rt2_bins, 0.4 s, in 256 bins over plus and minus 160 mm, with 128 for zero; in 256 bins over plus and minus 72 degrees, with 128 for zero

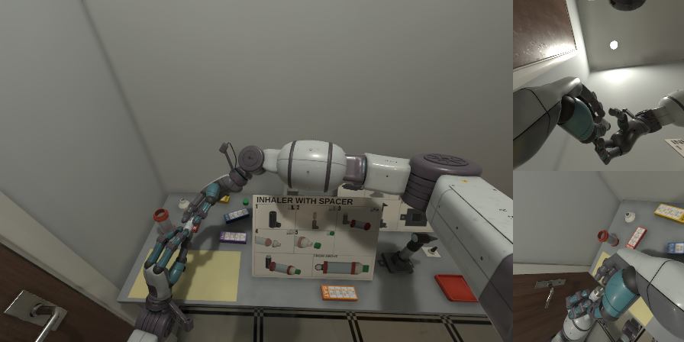R 496 166 253, -84 49 -24, 50 53 -68, 57, tips 21 20 153, 34 96 154, 9 97 155. L 453 188 236, 85 -43 30, 19 -28 -94, 13, tips 22 -39 153, 33 -73 154, 9 -72 154. Base. Camera 138 -4 737, 76 -3 -65, -5 -100 0

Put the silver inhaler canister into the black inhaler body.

0 141 121 132 128 128 128 133 128 128 128 128 128 128 128 128 128 128 128 128 128 128 128 255 128 128 128 128 128 128 128 128 128 128 128 128
